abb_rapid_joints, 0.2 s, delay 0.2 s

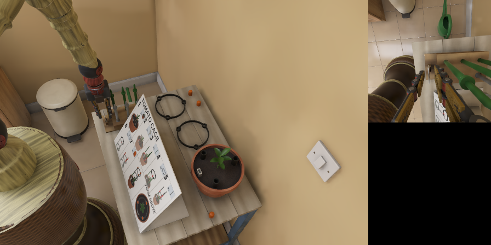R joints -19 20 42 106 0 11 134, 430 137 782, 0 0 -100, 90 -43 0, 26. Torso joints 250. Base. Camera 104 -633 1838, 42 39 -82, 72 -70 4
MoveAbsJ [-18.9,19.9,42.3,106.1,0.1,11.4,134.0], vmax, fine, tool0;
g_MoveTo 26.5;
Set_torso [249.5];
Set_base [0.0,0.0,0.0];

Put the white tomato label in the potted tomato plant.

MoveAbsJ [-18.9,20.5,42.5,105.7,-0.1,10.8,134.1], vmax, fine, tool0;
g_MoveTo 0.5;
Set_base [0.0,0.2,0.0];
